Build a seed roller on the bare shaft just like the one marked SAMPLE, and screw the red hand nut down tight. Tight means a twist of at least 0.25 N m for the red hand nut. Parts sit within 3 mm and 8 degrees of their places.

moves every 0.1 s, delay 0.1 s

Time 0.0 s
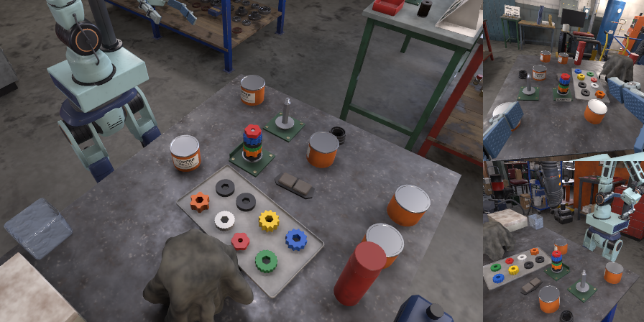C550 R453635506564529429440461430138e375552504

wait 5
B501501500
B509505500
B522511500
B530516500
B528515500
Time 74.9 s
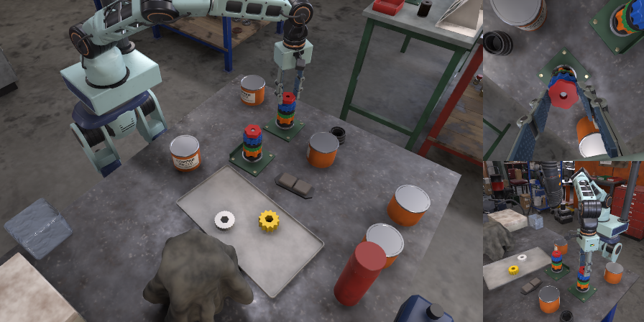C550 R541679471500600499409500460048e454596458

R501500501500553500500
R501500501500554500500
R501500501500554500500
R501500501500553500500
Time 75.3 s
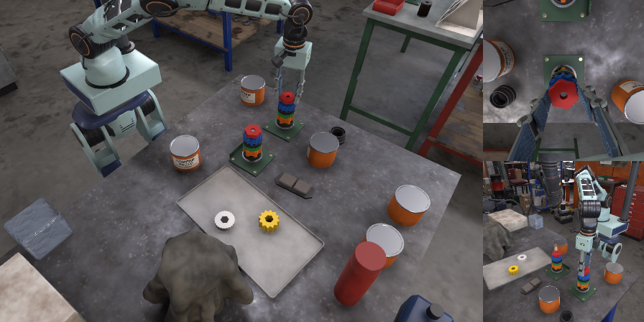C550 R540679471500600500412500548048e454593462

R501500501501553500500
R502500501501554500500
R502500501501555500500e501497508
R502500501501553499500
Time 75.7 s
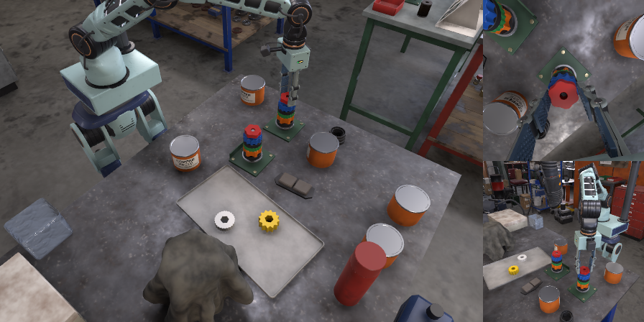C550 R540679471499600499473501596048e455590467

R502500501501553499500
R502500500501553499500
R502500500501554499500
R502500500501554499500
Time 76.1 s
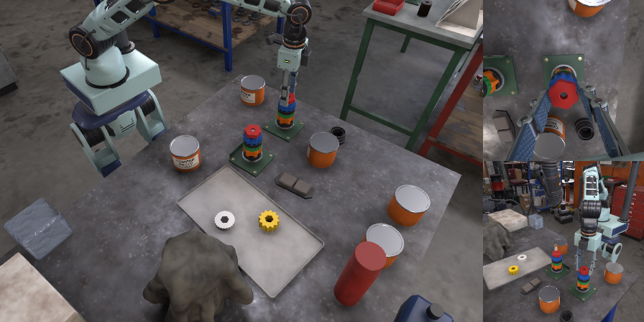C550 R540679471499600499550501586048e455588471

R502500500501554499500
R502500500501554499500
R502500500500554499500e500497508
R501500500500553499500
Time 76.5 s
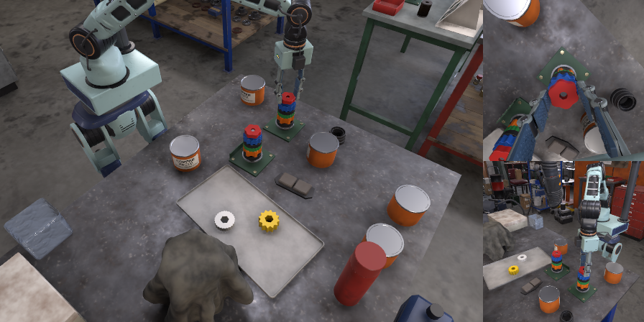C550 R540679471499600500597501522048e456587476

R501500500500553499500
R501500500500553499500
R501500500500554499500
R501500501500554499500
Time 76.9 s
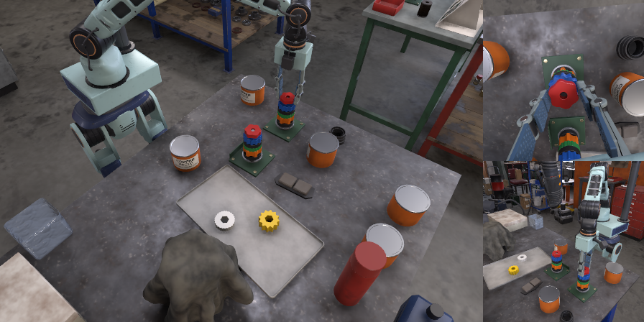C550 R540679471499600500584501446048e457587480

R501500501500554500500
R501501501500548500500
R501500501500529500500
hold
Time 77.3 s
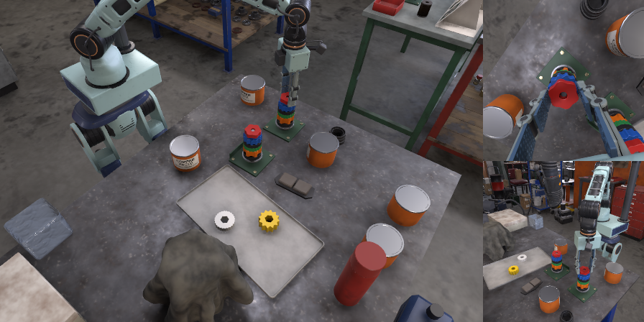C550 R541679471500600500526500404048e457586485

hold
R501500501500500500514
R501500501500500500512
hold
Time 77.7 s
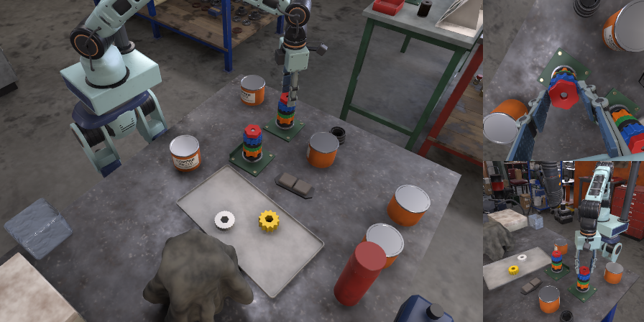C550 R541679471500600500522500403055e457586486

hold
hold
R499501500500486500500
R499500500499464500500
R500500499499451499500
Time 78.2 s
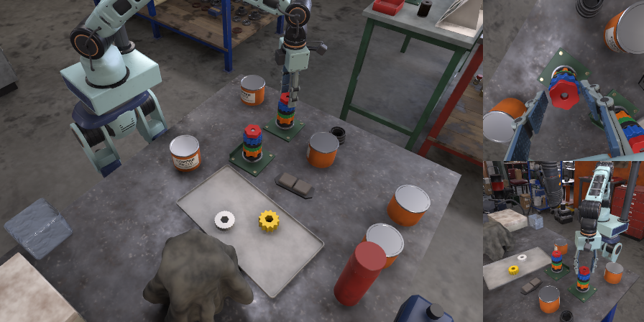C550 R541679471500600500531500405061e457586486

R500500500500448500500e497501485
R500500500500447500500
R500500499500447500500
R500500500500447500500
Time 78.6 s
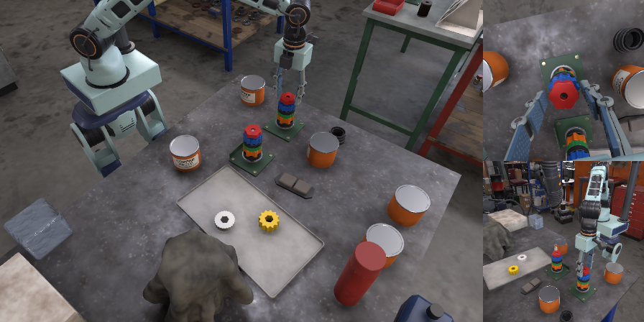C550 R541679471500600500583500444061e456586480

R500500500499446500500
R500500500499446500500
R500500500500447500500
R500500500500446500500
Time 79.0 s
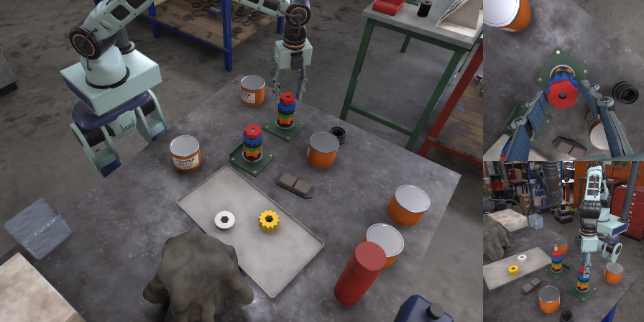C550 R541679471500600499598500521060e455587476

R500500499500446500500
R500500500499447500500
R500500500499448500500e499505487
R500500500500448500500
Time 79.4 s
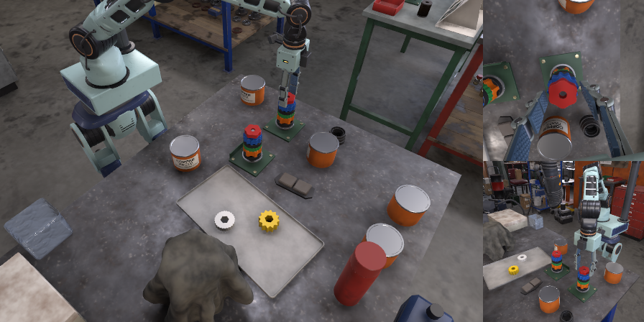C550 R541679471500600500543500590060e455588472

R500500499500447500500
R500501500499446500500
R500500500499447500500
R500500500500446500500
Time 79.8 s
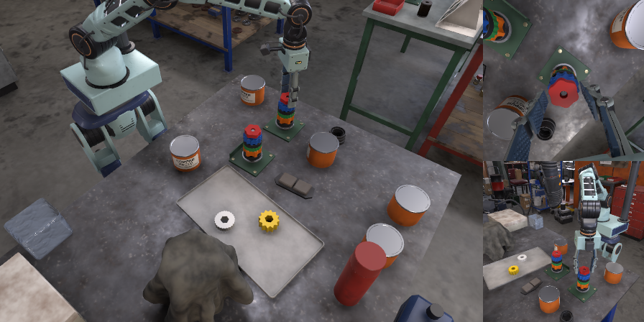C550 R541679471500600500475500597060e454590466

R500500499500447500500
R500501500499448500500
R500500500499447500500e500508489
R500500500499447500500
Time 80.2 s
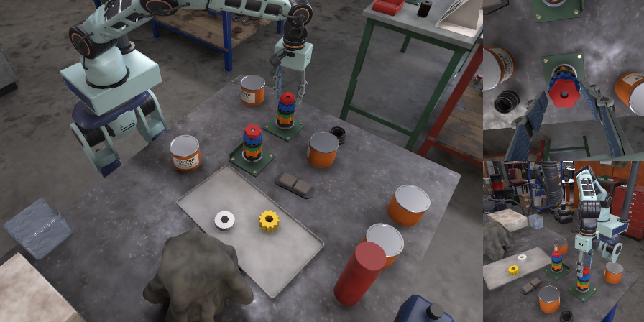C550 R541679471500600500408500540060e454593462

R500500499500447500500
R499500501500446500500
R500501500499447500500
R500500500499461500500
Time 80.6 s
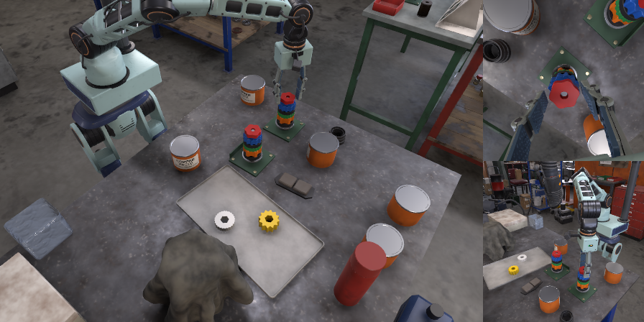C550 R541679471500600500408500461060e454596458

R500500500500483500500
R500500500500496500500
R500500500500500500479
R500500500
